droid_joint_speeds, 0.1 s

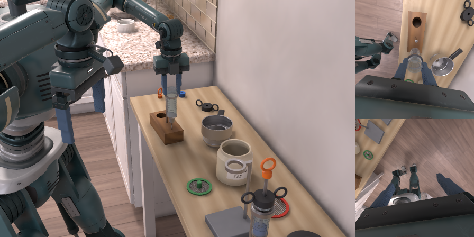R joints 134 55 -98 127 -52 98 -107, 293 -196 431, 0 0 -100, 0 -100 0, 110. L joints 75 107 -88 134 -96 79 -28, 251 410 200, 0 0 -100, 84 54 0, 35. Torso joints 456. Base. Camera 687 -806 847, -28 82 -51, 95 32 0

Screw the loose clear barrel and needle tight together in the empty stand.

[0.00, -0.01, 0.00, 0.00, 0.00, 0.00, 0.01, 0.00, -0.15, 0.07, 0.10, 0.04, -0.02, -0.15, -2.09, 0.77, 0.000, 0.000, 0.000, 0.00]
